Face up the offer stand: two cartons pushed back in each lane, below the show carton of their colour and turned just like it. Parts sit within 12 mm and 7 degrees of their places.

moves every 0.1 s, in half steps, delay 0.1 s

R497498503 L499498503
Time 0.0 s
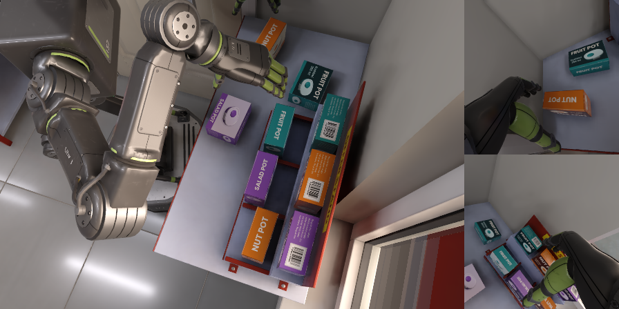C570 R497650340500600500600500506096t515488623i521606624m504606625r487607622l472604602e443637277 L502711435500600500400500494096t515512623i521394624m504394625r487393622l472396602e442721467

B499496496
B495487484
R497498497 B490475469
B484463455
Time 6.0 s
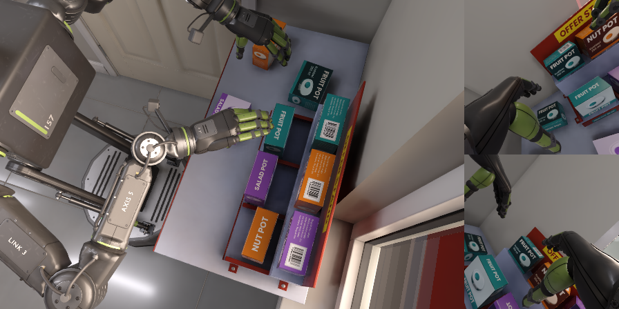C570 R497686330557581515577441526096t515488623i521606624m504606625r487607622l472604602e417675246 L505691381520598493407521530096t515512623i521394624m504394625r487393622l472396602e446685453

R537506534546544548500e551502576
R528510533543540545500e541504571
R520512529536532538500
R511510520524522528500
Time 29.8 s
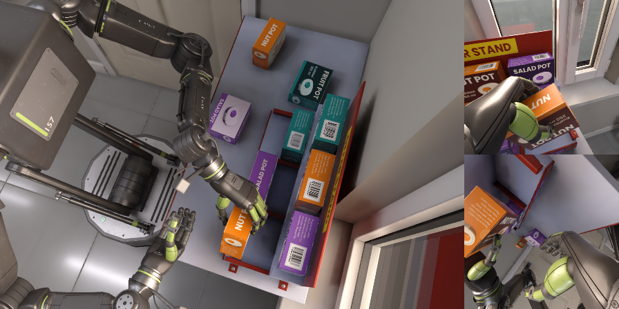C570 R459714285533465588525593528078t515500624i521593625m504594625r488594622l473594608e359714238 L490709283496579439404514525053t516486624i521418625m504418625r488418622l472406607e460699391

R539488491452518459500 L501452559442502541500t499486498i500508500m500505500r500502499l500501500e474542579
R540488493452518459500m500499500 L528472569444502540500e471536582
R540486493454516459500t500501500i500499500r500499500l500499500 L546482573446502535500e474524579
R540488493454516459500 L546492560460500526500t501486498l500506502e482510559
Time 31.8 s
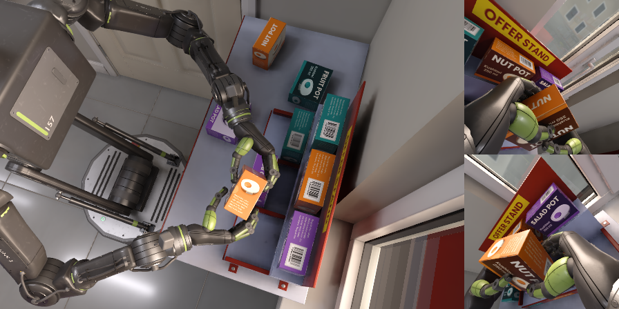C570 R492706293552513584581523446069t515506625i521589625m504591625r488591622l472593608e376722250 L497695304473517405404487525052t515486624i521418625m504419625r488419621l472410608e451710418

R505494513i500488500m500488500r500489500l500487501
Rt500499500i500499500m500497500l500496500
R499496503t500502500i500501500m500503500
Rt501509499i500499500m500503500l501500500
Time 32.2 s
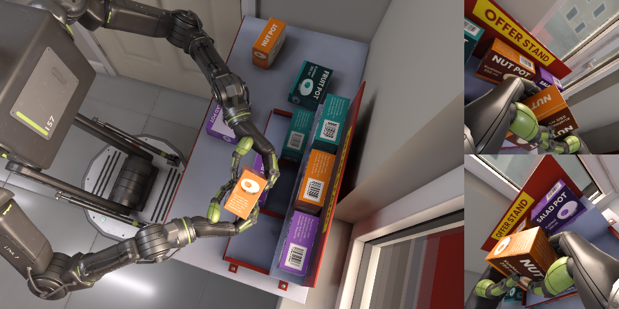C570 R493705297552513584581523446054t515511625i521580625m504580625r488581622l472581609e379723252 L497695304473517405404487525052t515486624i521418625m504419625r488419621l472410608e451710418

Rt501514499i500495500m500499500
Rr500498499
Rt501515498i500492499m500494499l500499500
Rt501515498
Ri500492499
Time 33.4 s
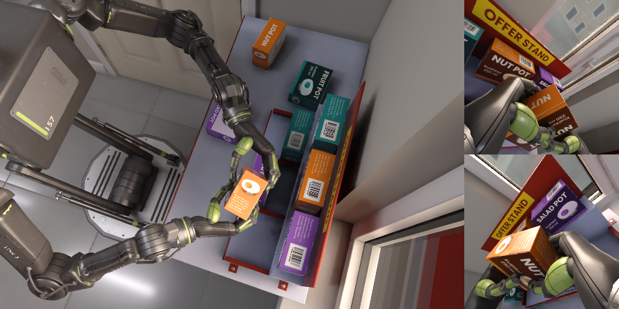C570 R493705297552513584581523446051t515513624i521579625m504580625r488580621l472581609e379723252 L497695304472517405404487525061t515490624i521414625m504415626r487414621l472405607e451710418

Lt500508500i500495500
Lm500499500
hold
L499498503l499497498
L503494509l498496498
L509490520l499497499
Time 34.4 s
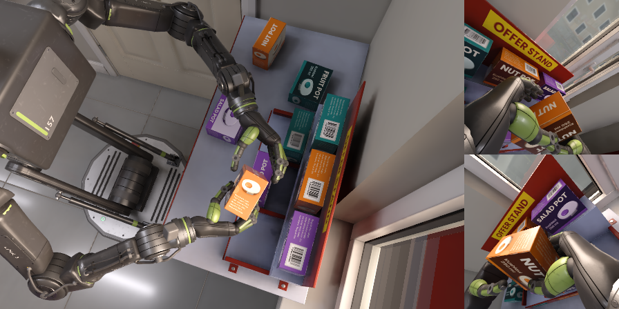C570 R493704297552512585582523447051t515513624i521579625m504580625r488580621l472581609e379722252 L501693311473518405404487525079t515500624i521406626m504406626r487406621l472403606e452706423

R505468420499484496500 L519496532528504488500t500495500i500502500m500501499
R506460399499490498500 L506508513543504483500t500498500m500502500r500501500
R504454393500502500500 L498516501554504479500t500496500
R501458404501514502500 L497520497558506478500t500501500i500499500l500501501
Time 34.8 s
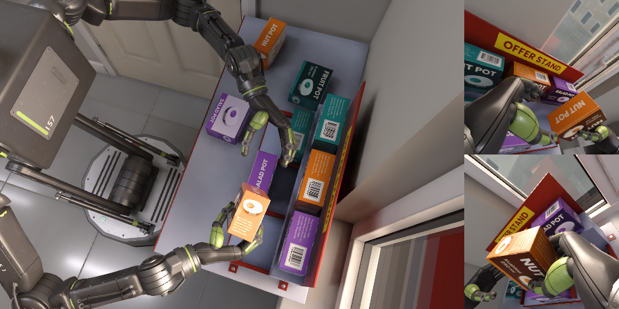C570 R495698281543512589587521455051t515513624i521579625m504580625r487580621l473581609e380710239 L506693318473539412404490525075t515497625i521407626m504407625r487406621l472406607e456697428

R500468432501516504500 L494522494560506478500i500501500r500501500l500503501
R499480460501512504500 L493522492562506477500t500499500i500499500r500501500l500501501e535446454
R501490483 L496524493562506477500t500494500i500502500m500501500e533446447
R499494496 L493524492560506478500t500499500r500502500e526452440
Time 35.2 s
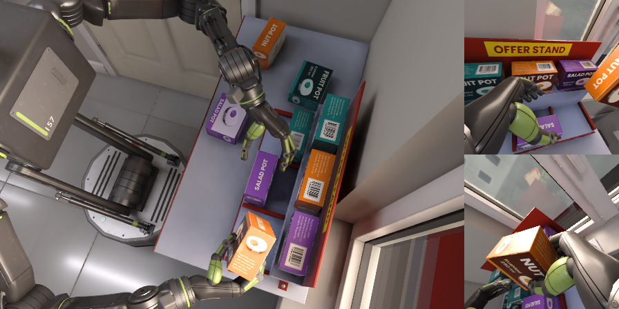C570 R496692265551513585582523448051t515513624i521579625m504580625r487580621l473581609e378705234 L506700318480577440403494525075t515498625i521408626m504408626r487408621l472408608e464686420

L492526490560506478500t500497500i500503500m500502500l500501500
L492528490559506476500t500502500i500499500m501500500
L490536491559506476500i500501500m500501500
L491542492556506479500l500502501
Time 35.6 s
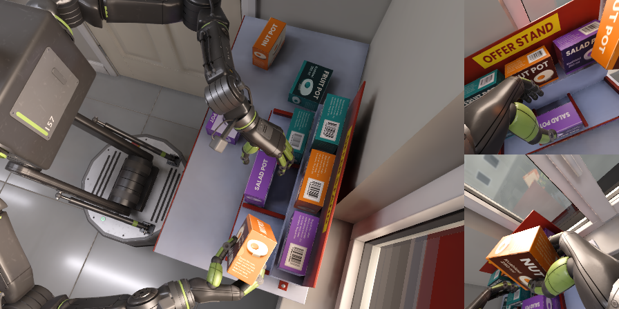C570 R496692264551513585582523447051t515513624i521579625m504580625r487580621l473581609e378704234 L505708317493598482404498528070t515494625i521410626m504409626r488409621l472408608e469677406

L494544494545506483500
L497540497533504487500
L498522501519502494500l500499500
hold
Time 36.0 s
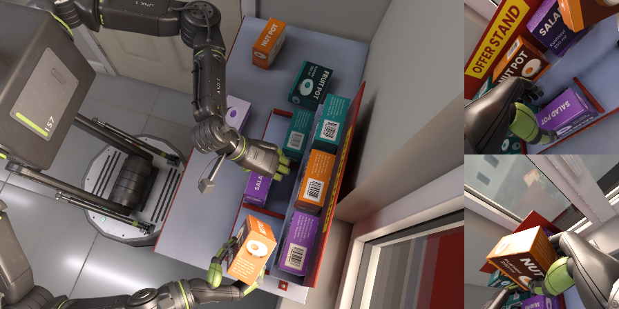C570 R496692264551513585582523447051t515513624i521579625m504580625r487580621l473581609e378704234 L505717317506598518405500532071t515496625i521410626m504410626r488409621l472410609e469675392

L497498503
hold
hold
hold
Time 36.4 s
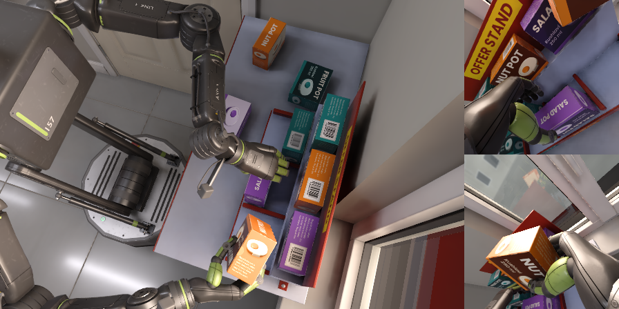C570 R496692264551513585582523447051t515513624i521579625m504580625r487580621l473581609e378704234 L505718317507598521405500532071t515496625i521410626m504410626r488409621l472408608e469675391

L499512504499498498500
L499528504e498510501
L499540504e497514499
L499544504
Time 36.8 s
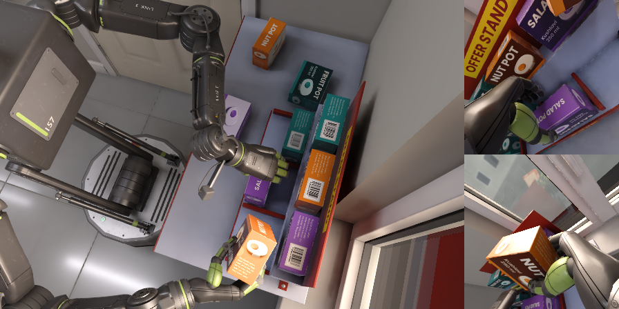C570 R496692264551513585582523447051t515513624i521579625m504580625r487580621l473581609e378704234 L505723317508598521405501531071t515496625i521410626m504410626r488409621l472408608e469676391

Rt499515498r501498500l499498500 L499542504
L499536503t500495500i500505500m500506500r500506500l500505501
L499526503t500489500i500511500m500512500r500513500l500512501
L499514503t500489500i500511500m500512500l500512500
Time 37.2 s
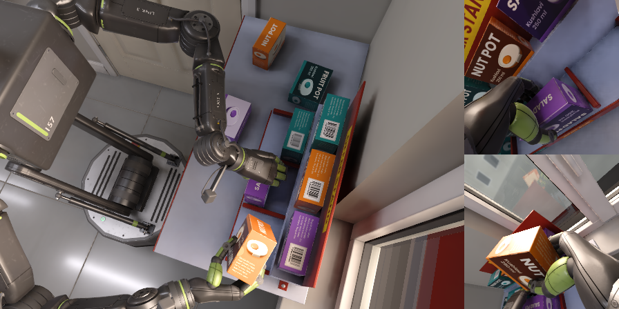C570 R496692264551513585582523447051t515513624i521579625m504580625r488580621l472581609e378705234 L505731317507598521405501531069t515495625i521411626m504411626r488410621l473410609e467680391

Lt500490500i500510500m500505500r500505500
Rm501496499l501497501 Lt500503500i500501500l500501499
Lt500496499i500501499m500501499
Lt501490499i500504499m500503499r500501500l500501500
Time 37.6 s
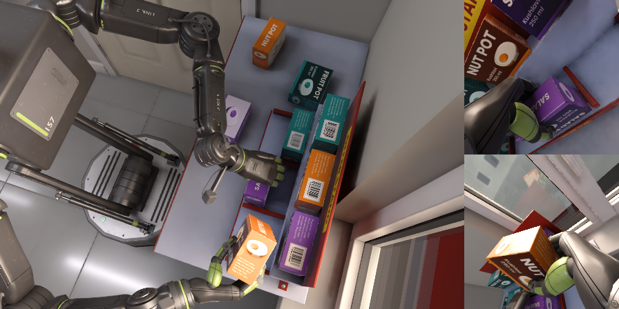C570 R496692264551513585582523447051t515513624i521579625m504580625r488580622l472581609e378705234 L505733317507598521405501531054t515489625i521420626m504420626r487420621l473421609e467682391

Rr500498500l500499500 Lt501485498i500506499m500504499r500502500
hold
Lt500486498i500509499m501507499l500502500
Lr500502500
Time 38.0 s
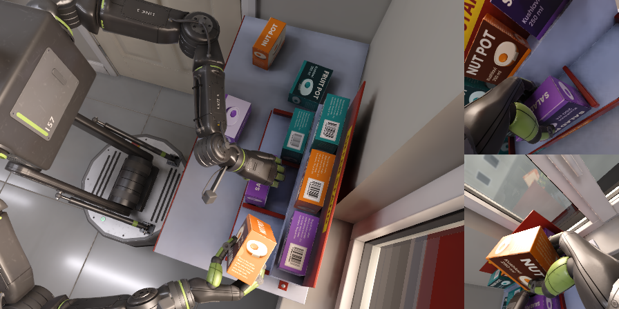C570 R496692264551513585582523447051t515513624i521579625m504580625r488580622l472581609e378705234 L505733317507598521405501531051t516486624i521420625m503420625r487421621l473421609e467682391

R499498504 L497496503
R499500511494500502500 L495482504t499486498l500502500
R500504519485498505500 L495466510
R503508535469494508500 L495448529498498501500
R505514551454492514500 L495436553
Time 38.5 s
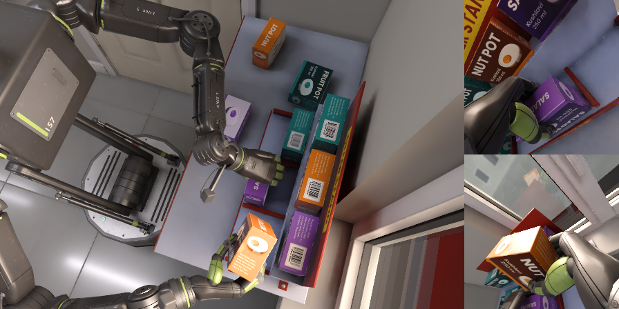C570 R496693266551518584581522446051t515513624i521579625m504580625r488580622l472581609e379704234 L505730318507598520405501531050t516487624i521422625m504422625r487422621l473423609e468680392

R507520565445490519500 L500436582e511464575
R509522571439490521500 L506444606
R511524575435490520500 L515448618
R511526575433490521500 L522450619
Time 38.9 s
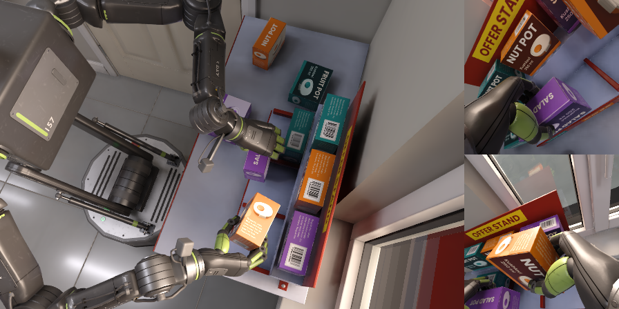C570 R497699278540556573583511446051t515513624i521579625m504580625r488580622l472581609e389698235 L505717334507598520405501530050t515487624i521422625m504422625r487422621l473423609e469674409

R509526575436490522500m500497500l501499500e589462539 L529452617
R509526575436488522500 L537450616
R509528575436488522500 L545450614503500501500e469470584
R509530577436490522500 L551450605e471468569
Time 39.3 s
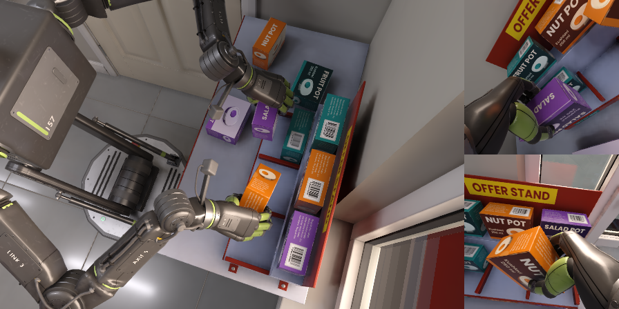C570 R499707293524590538587498450051t515513624i521579625m504580625r488580622l473581609e408691244 L511707360507598520405501531050t515487624i521422625m504422625r487422621l473423609e464669432

R511530576435490520500 L550456593
R512534572437488519500 L545462576
R519540557439488521500 L532472550
R526546538445490519500 L516482528
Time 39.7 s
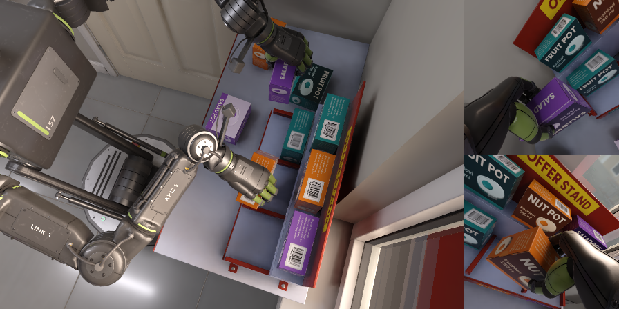C570 R502715308507599491591490460051t515513624i521579625m504580625r488580622l473581609e427684264 L522698381506598520405500531050t515487624i521422625m504422625r487422621l473423609e458664444

R525542517456492513500 L505490509
R522532503469494508500 Lt501485499m499505500r500502500l500501500
R512516498487498505500
L495496497
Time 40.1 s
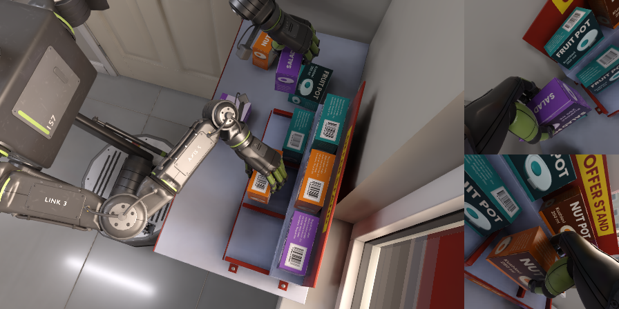C570 R508725312497590458595489470051t515513624i521579625m504580625r488580622l473581609e433681282 L524696385506598520405500531050t515487624i521422625m504422625r487422621l473423609e458663445

R496498499
hold
hold
hold
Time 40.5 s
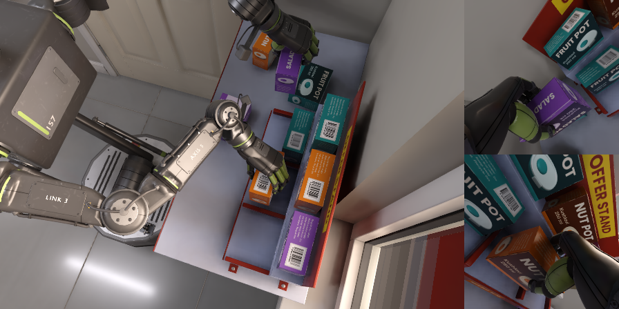C570 R508725312497590457595489470051t515513624i521579625m504580625r488580622l473581609e434681284 L524696385507598520405500531050t516487625i521422625m503422626r487423622l473424609e457663445

hold
R497496497 L497496497
hold
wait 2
R504510494498498501500e503494508
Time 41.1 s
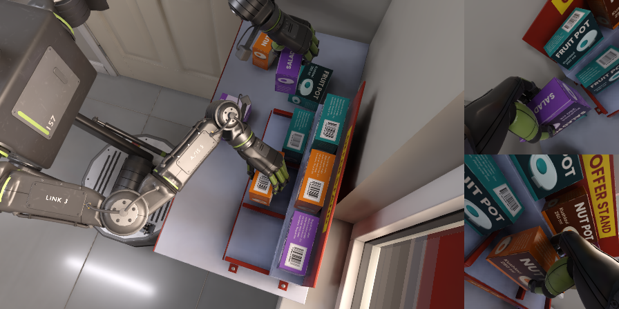C570 R508725312497590457595489470051t515513624i521579625m504580625r488580622l473581609e434681283 L524696385506598520405500531050t516487625i521422625m503422626r487423622l473424609e458663445

R509524490e501502510
R508530493500498500500
R505530496
R501520496
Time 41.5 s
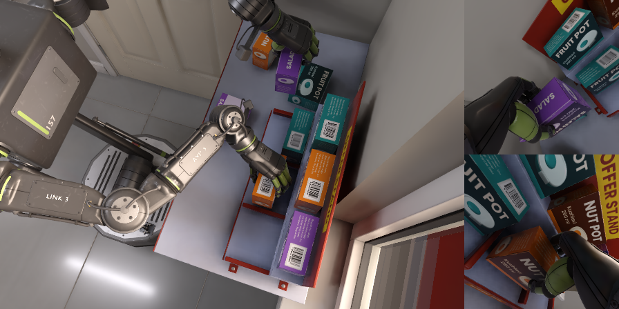C570 R510730311497590456595489471051t515513624i521579625m504580625r488580622l473581609e433682284 L524696385506598520405500531050t516487625i521422625m503422626r487423622l473424609e458663445

R499512496500500500500t500512498i500494499m500497499r500499500l500499500 Lt499485498m500505499l500502500
Rt500504500i500498500m500499500
R497500499t500499500i500501500m500501500r500501500l500501500
Rt500497500i500503500m500504500r500503500l500504500
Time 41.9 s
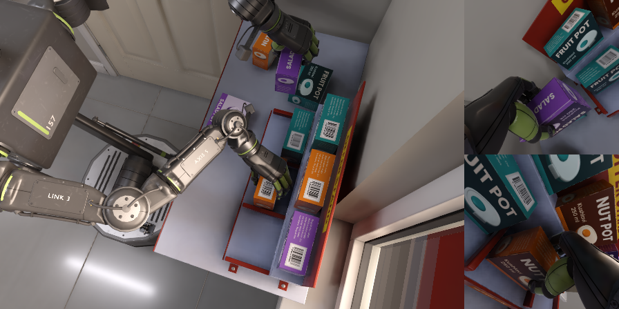C570 R511734310497590456595490471052t515512624i521579625m504580625r488581622l473581609e433684285 L524696385507598520405500531050t515487625i521422625m503422626r487423622l473424609e458663445

Rt500496500i500505500m500506500r500506500l500505500
Rt500493500i500509500m500508500r500508500l500508500
R496498499t500495500i500507500m500505500r500505500l500505500
Ri500504500
